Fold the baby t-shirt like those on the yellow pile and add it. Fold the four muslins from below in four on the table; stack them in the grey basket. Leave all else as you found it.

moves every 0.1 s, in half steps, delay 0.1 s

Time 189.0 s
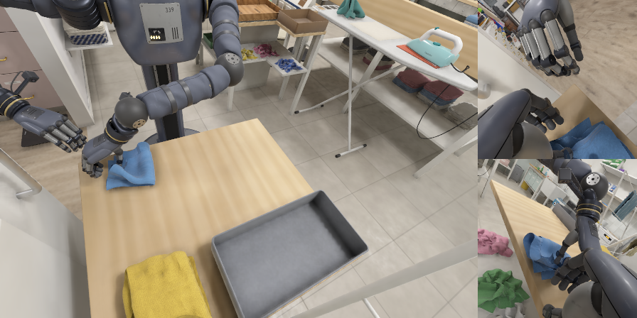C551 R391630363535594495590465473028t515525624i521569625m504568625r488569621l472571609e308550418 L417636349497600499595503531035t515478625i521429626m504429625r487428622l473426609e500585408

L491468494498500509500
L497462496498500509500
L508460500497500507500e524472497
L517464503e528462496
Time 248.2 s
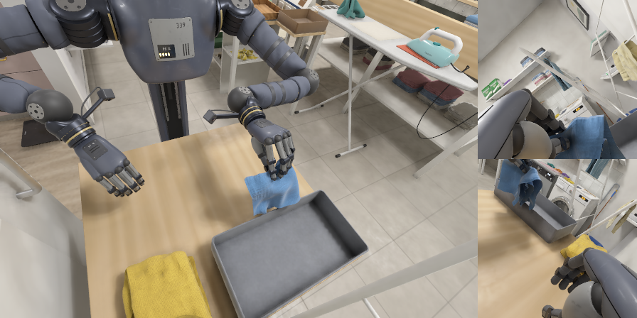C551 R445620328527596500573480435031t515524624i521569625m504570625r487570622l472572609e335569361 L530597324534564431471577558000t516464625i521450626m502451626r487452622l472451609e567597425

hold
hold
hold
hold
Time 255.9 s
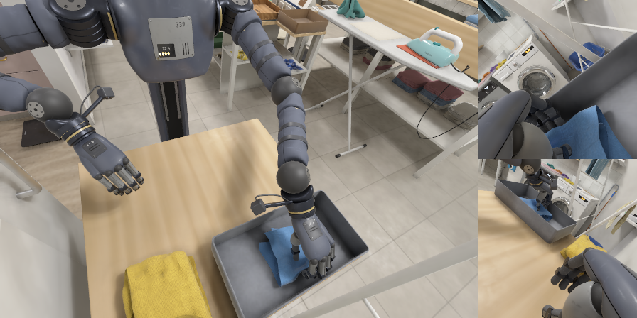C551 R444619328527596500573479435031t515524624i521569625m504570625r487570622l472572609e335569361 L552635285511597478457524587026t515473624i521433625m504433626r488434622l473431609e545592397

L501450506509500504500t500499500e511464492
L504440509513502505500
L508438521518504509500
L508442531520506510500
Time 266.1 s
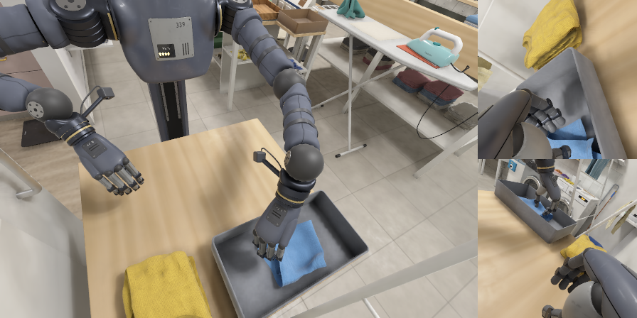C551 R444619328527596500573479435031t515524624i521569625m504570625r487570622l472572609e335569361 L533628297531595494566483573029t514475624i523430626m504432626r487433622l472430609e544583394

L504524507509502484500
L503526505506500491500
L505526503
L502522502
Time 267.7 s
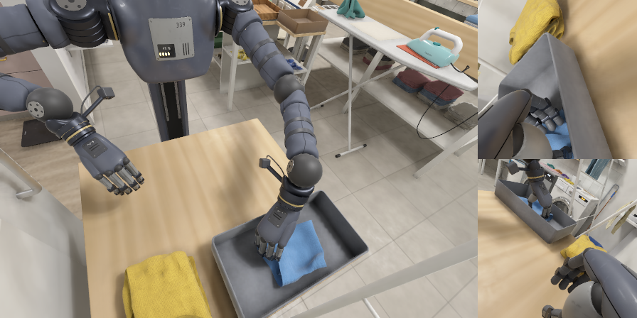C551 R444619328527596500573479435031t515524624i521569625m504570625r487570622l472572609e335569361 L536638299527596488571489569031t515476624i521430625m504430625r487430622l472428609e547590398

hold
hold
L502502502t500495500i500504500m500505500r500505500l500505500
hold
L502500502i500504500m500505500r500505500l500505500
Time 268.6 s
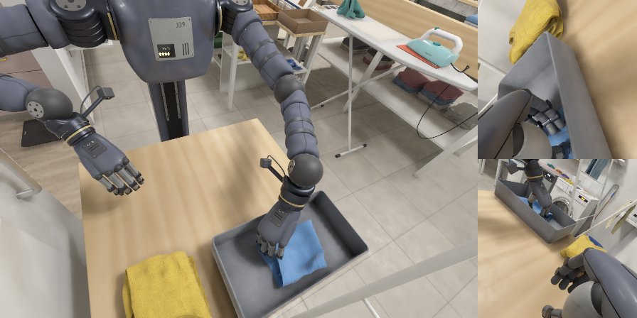C551 R444619328527596500573479435031t515524624i521569625m504570625r487570622l472572609e335569361 L536639300527596488571488569017t515469624i521437625m504438626r487438622l472437609e547590398

L502502502t500496500i500504500m500505500r500505500l500505500
Lt500496500i500505500m500506500r500506500l501505500
L502500502t500496500i500505500m500506500r500506500l501505500
Lt500496500i500505500m500506500r500506500l500505500
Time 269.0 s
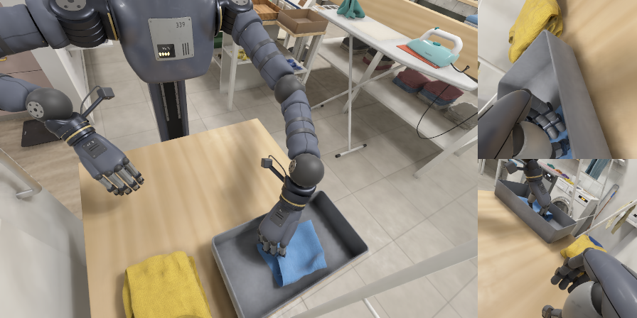C551 R444619328527596500573479435031t515524624i521569625m504570625r487570622l472572609e335569361 L537639300527596488571488569007t515465624i521442625m504445626r487445622l472443609e548591399

L500500502t500496500i500505500m500506499r500506500l500505500
Lt500496500i500505500m500505499l500505500
Lt500495500i500505499
Lt500495500i500506499
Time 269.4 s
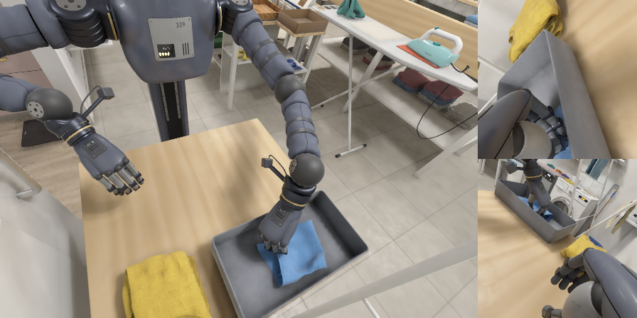C551 R444619328527596500573479435031t515524624i521569625m504570625r487570622l472572609e335569361 L537639300527596488571488569000t515461624i521448626m504452625r487452622l472449609e548591399

Lt500494500m500501500
Lt500493499
L500496500t501491497m500503499
L502486500t503475489i498513495m501508496
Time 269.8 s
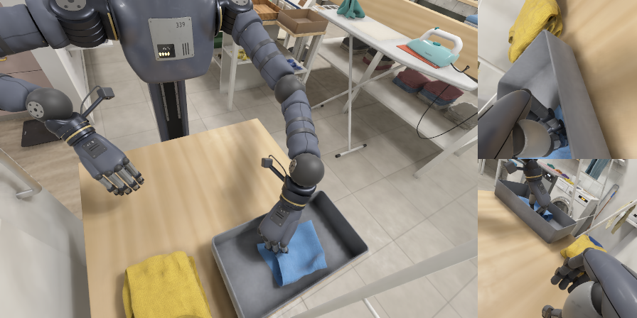C551 R444619328527596500573479435031t515524624i521569625m504570625r487570622l472572609e335569361 L537639300527596488571488569000t515459626i521449626m504452626r487453622l472451609e548591399

L502476498t505463479i497521490m502511494
L502466498t506460475i498525487m502512493
L502458498e507474496
L504454497t507465478m503510494
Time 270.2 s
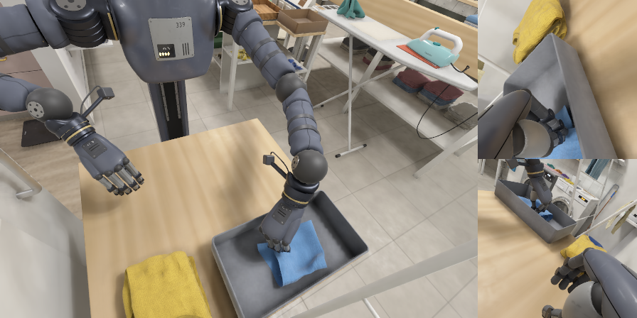C551 R444619328527596500573479435031t515524624i521569625m504570625r487570622l472572609e335569361 L537636300527596488571488569000t514453623i521449626m503454625r487453622l472451609e548589398

L504460499
L504470499t501505501i499501499m501495500r500497500l500496500
L502482500
Lt500505501i500501500m501496501
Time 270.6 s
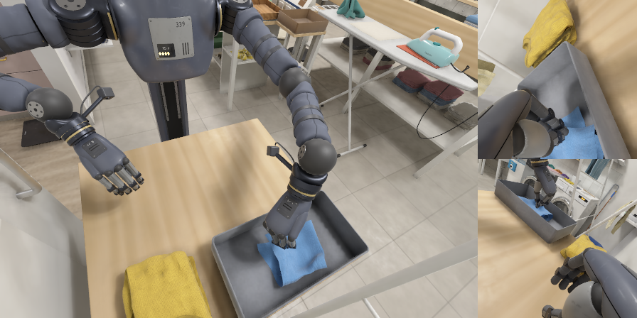C551 R444619328527596500573479435031t515524624i521569625m504570625r487570622l472572609e335569361 L538626299527595488571488569000t514452623i522447626m503454625r487452622l472450609e550584398

Lt502483492i499513495m500503498
Lt501488495i499511496m500502499
Lt500499499i500504498m500499500
Lt500502500i500503499m500498501
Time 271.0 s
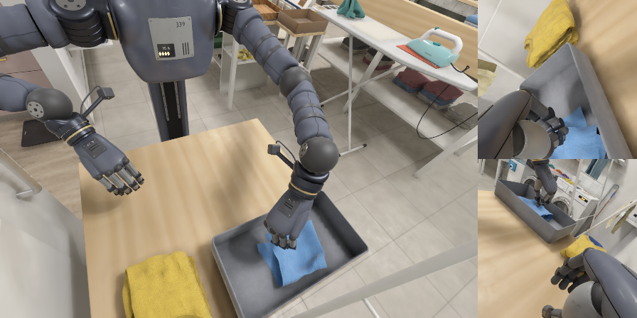C551 R444619328527596500573479435031t515524624i521569625m504570625r487570622l472572609e335569361 L538625299527596488571488569000t515453622i522447626m504452624r487450622l472447609e550584398

hold
L500502502t499504500i500501500m499496501r500496500l500497500
L500508502500498502500t499514501i500491501m499486502r500492500l499493500
L500514500501496504500t499522501i501483501m499481502r500482500l499485500
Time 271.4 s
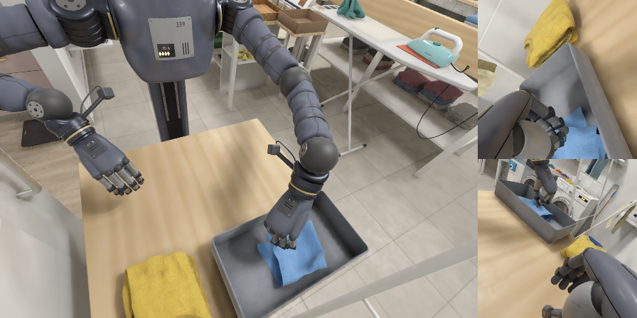C551 R444619328527596500573479435031t515524624i521569625m504570625r487570622l472572609e335569361 L538625299527596488571488569000t515455622i523447626m504450625r487449622l472446609e550584398

L498520498499496506500t500520501i500482501m500483500r500486500l500483500
L498522500500496508500i499488499m501490499r500491499
L498524500502496508500i498496498r500494500l501493500
L500522500502496508500
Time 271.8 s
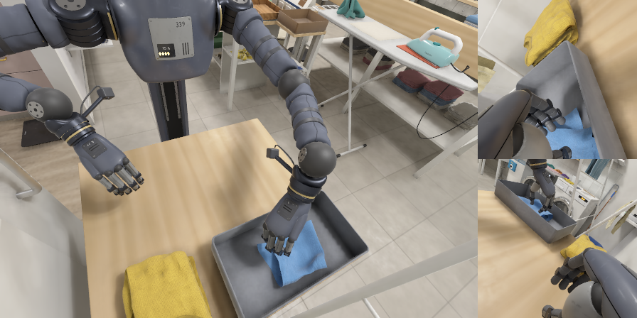C551 R444619328527596500573479435031t515524624i521569625m504570625r487570622l472572609e335569361 L538629299523597489570491571033t514477624i523429627m503430626r487432622l472429609e549586398

L498522498502498508500r500497500
L498520500501498506500t500499501
L498514500501498504500t501499501i500501500
L500508500
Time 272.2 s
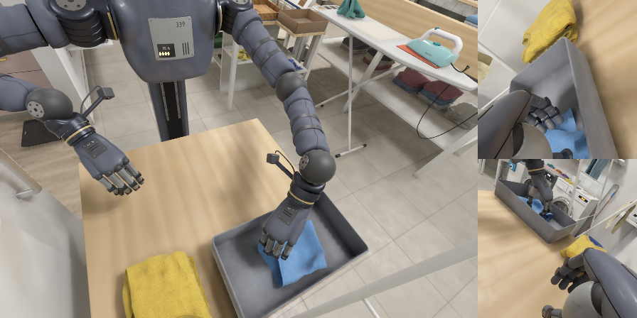C551 R444619328527596500573479435031t515524624i521569625m504570625r487570622l472572609e335569361 L537634299518598491568494573036t514479624i521428625m504429626r487428622l472426609e548588398

hold
hold
L500502500
L500504500
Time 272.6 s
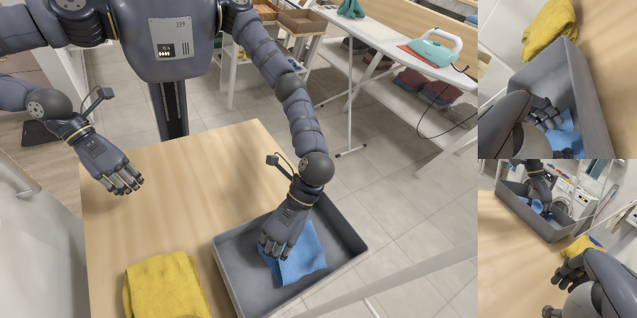C551 R444619328527596500573479435031t515524624i521569625m504570625r487570622l472572609e335569361 L537635299518598491568494573035t515478625i521429625m504429626r487428621l472426609e547589398

L500510500
L500512500
L500514502
L500514502
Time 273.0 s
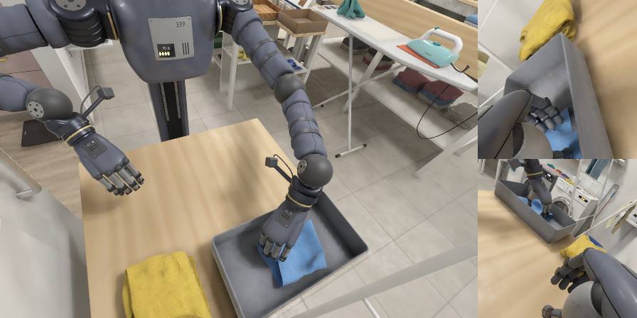C551 R444619328527596500573479435031t515524624i521569625m504570625r487570622l472572609e335569361 L537637299518598491568495573035t515478625i521429625m504429626r487428621l472426609e547589398

L500512502
L500508500
hold
hold
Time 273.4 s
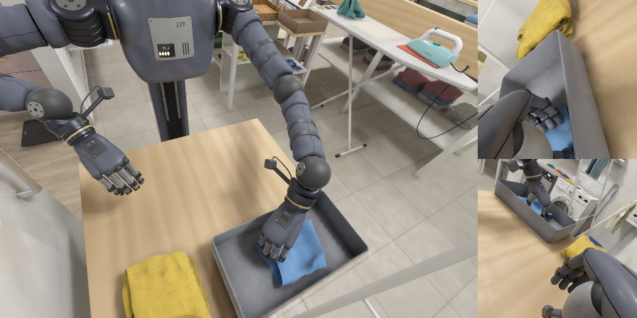C551 R444619329527596500573479435031t515524624i521569625m504570625r487570622l472572609e335569361 L537639299518598491568495573034t515478625i521429625m504429626r487428621l472426609e547590398

hold
L500504500t500494500i500505500m500506500r500505500l500505500
L500504498500500500500
L497504496t500494500i500505500m500506500r500505500l500505500
Lt500495500i500506500m500506500r500505500l500505500
L500504498t500495500i500506500m500506500r500505500l500506500
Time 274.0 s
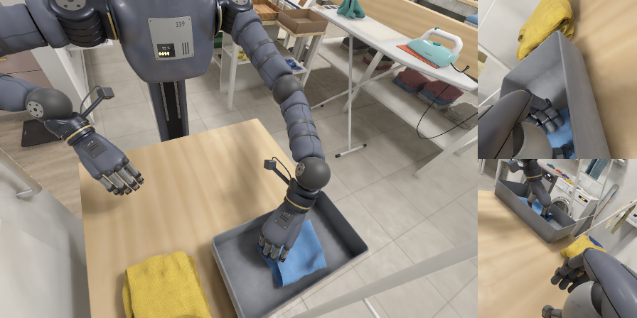C551 R444619329527596500573479435031t515524624i521569625m504570625r487570622l472572609e335569361 L537639299517598491568495573026t515473625i521432626m504434626r487432621l472430609e546590397

L500504498t500495500i500506500m500506500r500505500l500506500
L498506498t500495500i500507500m500506500r500505500l500506500
L498506498t500495500i500507500m500506500r500505500l500506500
L500506498t500494499i500508499m500506499r500505500l500506500
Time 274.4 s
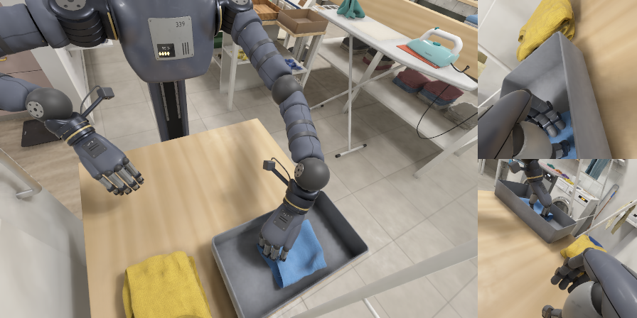C551 R444619329527596500573479435031t515524624i521569625m504570625r487570622l472572609e335569361 L536639298517598490568495573012t515467625i521438626m504442626r487439622l472438610e545590397

L500506498t500494499i500508499m500506499r500505500l501506500
L500506498i500508499m500506500r500505500l501506500
L500506498t500497500i500507499m500505500r500505500l500506500
Lt500497501i500507499m500504500r500505500l500505499
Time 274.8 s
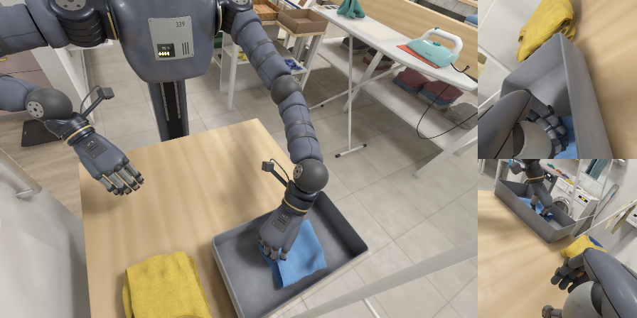C551 R444619329527596500573479435031t515524624i521569625m504570625r487570622l472572609e335569361 L535639297517598490568495573000t515460624i521446626m504450625r487446622l472446610e544590396

Lt500496501r500505500
Lt500494500r500504500
hold
Lt502481492i498510496m501505497
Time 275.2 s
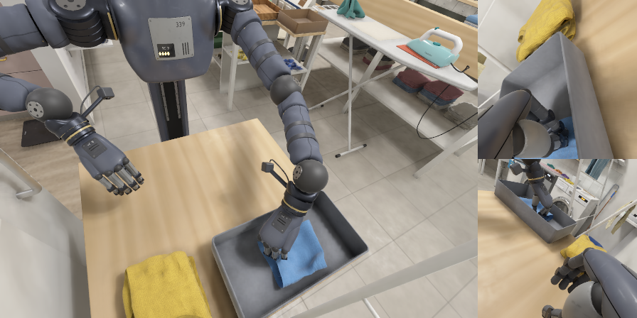C551 R444619328527596500573479435031t515524624i521569625m504570625r487570622l472572609e335569361 L535640297517598491568495573000t515460626i521450625m504452626r487452622l472451609e544590396

Lt504464483i497519491m501509495
Lt507455475i497524487m502512493
L502498500
L502490500t508461477
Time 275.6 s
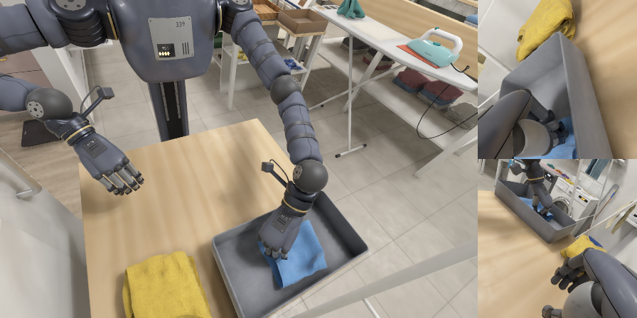C551 R444619329527596500573479435031t515524624i521569625m504570625r487570622l472572609e335569361 L535640297517598491568495573000t512453624i522452625m502453626r487453622l472451609e544590396

L502478500m503512493
L502464498
L502456498
L502454498
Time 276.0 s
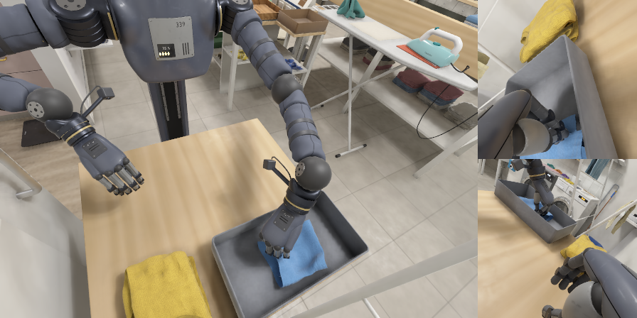C551 R444619328527596500573479435031t515524624i521569625m504570625r487570622l472572609e335569361 L536636297517598491568495573000t513451623i522452625m504452626r487453622l472451609e545588396

L504460499
L504470499
L502482500t501506501i500498501m500498500r500496500l500496500
Lt501507500i500497501m499497500
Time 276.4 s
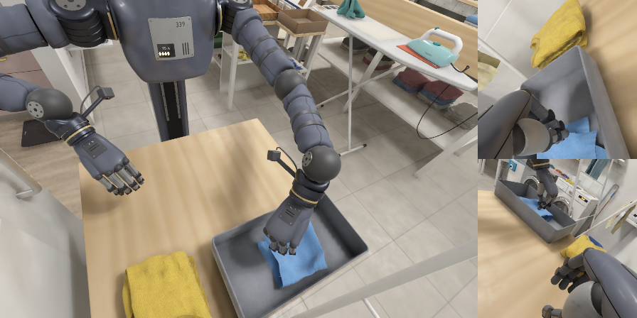C551 R444619328527596500573479435031t515524624i521569625m504570625r487570622l472572609e335569361 L536627297518598491568495573000t513451623i522452625m504452626r487453622l472451609e546584395

Lt500506500i500498501r500497500
Li500499500
Lt500501500i501500500
Lt501499499i501500500
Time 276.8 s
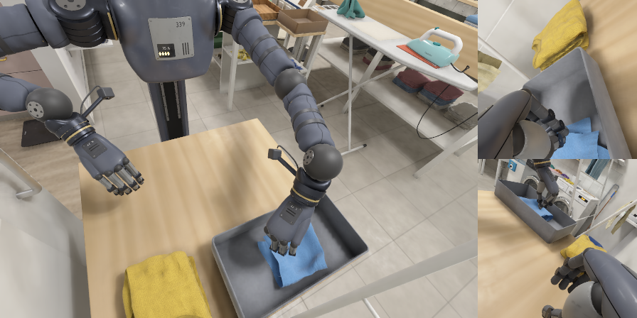C551 R444619328527596500573479435031t515524624i521569625m504570625r487570622l472572609e335569361 L536626297517598491568495573000t513457623i522450626m503449626r487449622l472447609e546584395

hold
Lm500501499
Lt501497499
hold
Lm500501500
L504498499498494502500t501502500i501495501m500498500r500496500l499496501
L507494496499486504500t501513501i501485502m499489501r500491500l499490501
L511490492499478504500t501522501i501479502m499480502r500482500l500482501
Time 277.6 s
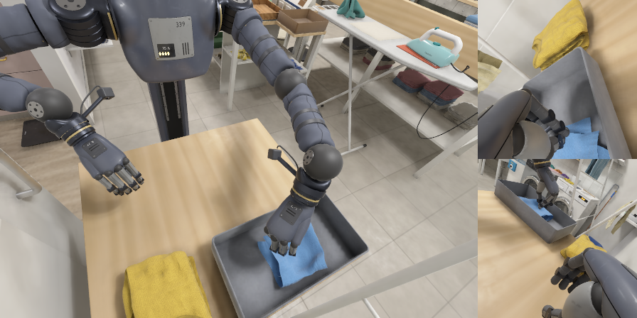C551 R444619328527596500573479435031t515524624i521569625m504570625r487570622l472572609e335569361 L536626296517598491567495574000t513457623i523451625m503448626r487448622l472446609e546584395

L512488489499470506500t501520501i500480501m501487500r501486500l500487500e509490502
L514490489497466507500i499486499m501490499r500490500l501491500
L516490489497464507500i499494498r500494500l501494499
L516494489498464509500i499498498m501496499
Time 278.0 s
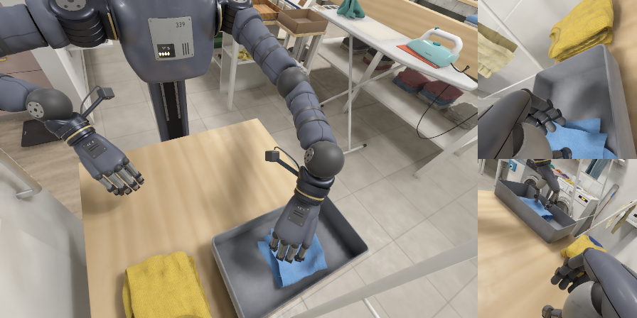C551 R444619328527596500573479435031t515524624i521569625m504570625r487570622l472572609e335569361 L539624294514599493551499586033t514478624i523429627m503431626r488431622l472429610e548583396

L516494489498466509500i499500499
L516498490498466509500t501499501
L516498490497464507500i499500500
L514500491497464507500t501499500
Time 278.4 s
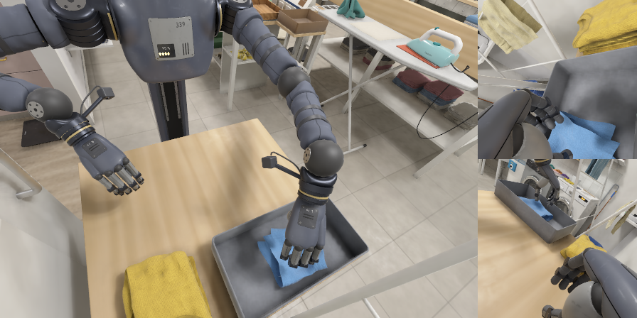C551 R444619328527596500573479435031t515524624i521569625m504570625r487570622l472572609e335569361 L542623292510599495526503596038t514480624i522427626m504427625r487427622l473425609e548583396

L514502491497466505500
L514504491497466505500
L516506490497464505500
L516508490497464505500
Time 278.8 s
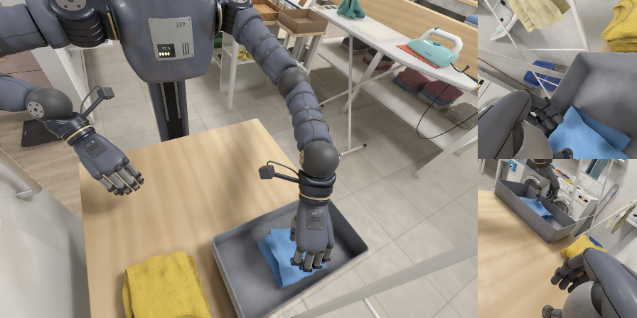C551 R444619328527596500573479435031t515524624i521569625m504570625r487570622l472572609e335569361 L545623290506600495500505600037t515479624i521427626m504427625r487427622l473425609e548583396

L515512493497464505500
L513514493497466505500
L511516492497466505500
L509526492499470504500
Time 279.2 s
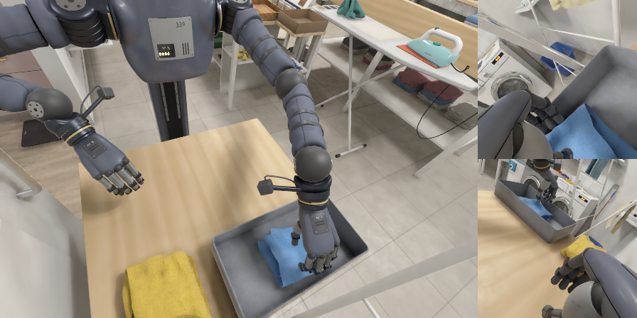C551 R444619328527596500573479435031t515524624i521569625m504570625r487570622l472572609e335569361 L549626288504600494474507596037t515479624i521427626m504427625r487427622l473425609e546584395

L507540493500476502500
L503544493500486500500
L501540496498492500500
L502526500500496500500
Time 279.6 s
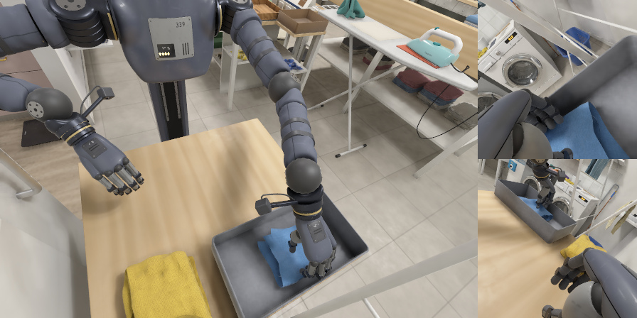C551 R444619328527596500573479435031t515524624i521569625m504570625r487570622l472572609e335569361 L550633287503600494457507590037t515479624i521427626m504427625r487427622l473425609e541586392

hold
hold
hold
L500502500
L500506500
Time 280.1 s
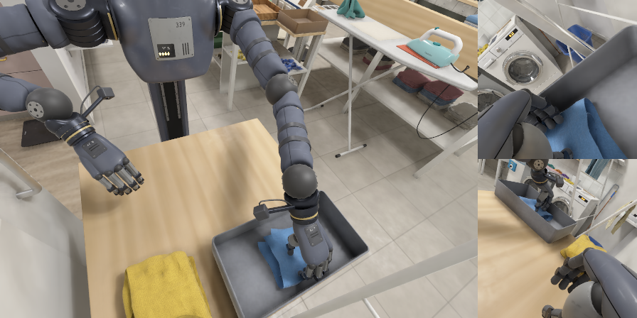C551 R444619328527596500573479435031t515524624i521569625m504570625r487570622l472572609e335569361 L550637287503600494456507589037t515479624i521427626m504427625r487427622l473425609e539587392

L500510500
L500512500
L500512500
L500512500
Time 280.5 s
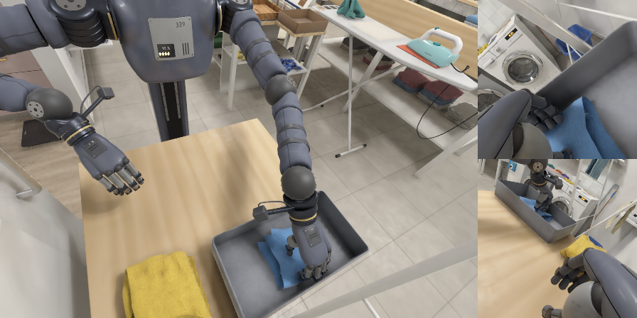C551 R444619328527596500573479435031t515524624i521569625m504570625r487570622l472572609e335569361 L550638286503600494456507589037t515479624i521427626m504427625r487427622l473425609e539588392

L500510500
L500510500m500501500
hold
Lm499500500
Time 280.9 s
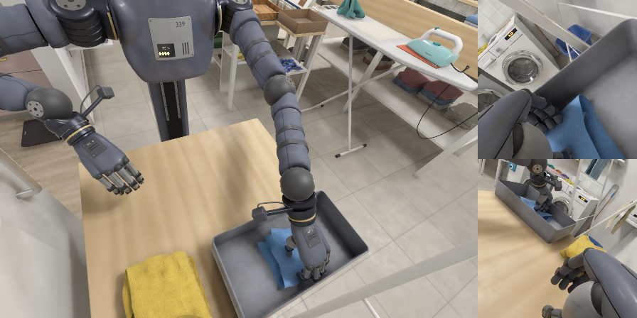C551 R444619329527596500573479435031t515524624i521569625m504570625r487570622l472572609e335569361 L550639286503600494456507589036t514479624i521428626m504428625r487427622l473425609e538588392

Lm500499500
hold
Lt501497501i500505500m500504500r500504500l500504500
Lt501496500m500505500r500505500l500505500
L502510502t501496500i500506500m500505500r500505500l500505500e505498503
L502510502t501495500i500506500m500505500r500505500l500505500
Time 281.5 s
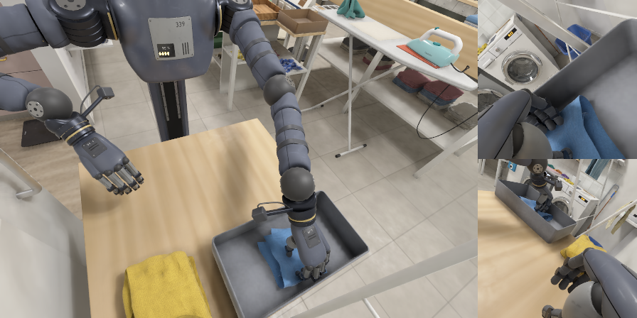C551 R444619329527596500573479435031t515524624i521569625m504570625r487570622l472572609e335569361 L550639286503600494456507589032t514478625i521431626m504431625r487430622l472428609e538588392

Li500506500m500505500r500505500l500505500
Lt501495500i500506500m500505500r500505500l500505500
Lt501494500i500506500m500505500r500505500l500505500
Lt501493500i500507500m500505500r500505500l500505500
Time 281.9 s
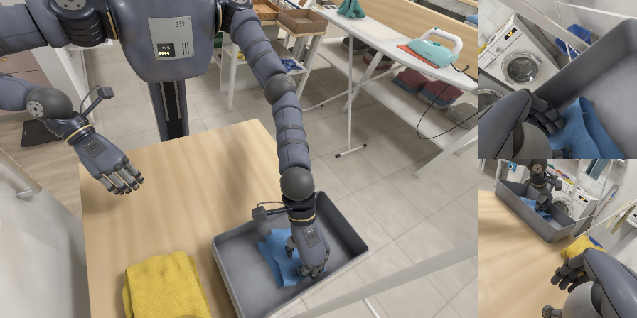C551 R444619329527596500573479435031t515524624i521569625m504570625r487570622l472572609e335569361 L550639287503600494456507589024t514476625i521438626m504437625r487437622l472435609e539587392

Lt501493500i500507500m500505500r500505500l500505500
Lt501492500i500507500m500505500r500505500l500505500
Lt501497499i500508499m500506500r500505500l500505500
Li500509498m500506500r500506500l500505500
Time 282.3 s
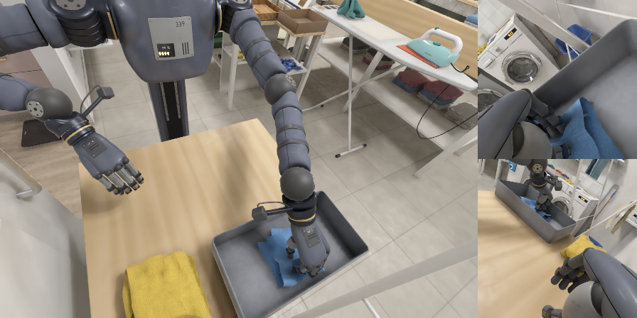C551 R444619329527596500573479435031t515524624i521569625m504570625r487570622l472572609e335569361 L550639287503600494456507589015t514472625i521444627m504441626r487442622l472440609e539587392

Lm500506499r500506500l500505500
Lm500506499r500506500l501505500
Lm500505500r500505499l501505500
Lm500505500
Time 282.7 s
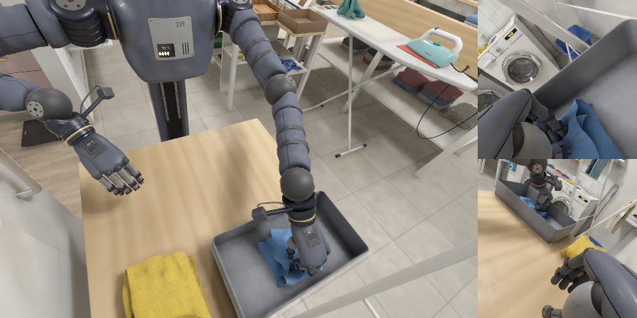C551 R444619329527596500573479435031t515524624i521569625m504570625r487570622l472572609e335569361 L550639286503600494456507589007t514471624i521450625m504448625r487450622l472447609e539587392

Lt501489498i499505498m500502499
Lt503473491i498514494m501506496l500501500
Lt505460482i497521490m501510494
Lt506460479i497523488m501511494
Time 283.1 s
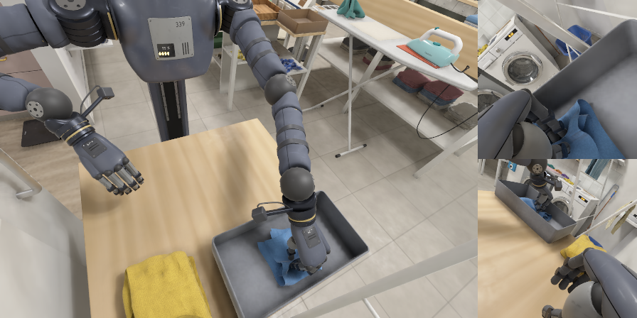C551 R444619329527596500573479435031t515524624i521569625m504570625r487570622l472572609e335569361 L550639286503600494456507589002t514468624i521452625m504450625r487453621l473451609e539587392

Lt506460479m502511494
Lt506460479m503511495
Lt506459479
L501510504i497523487m503512494
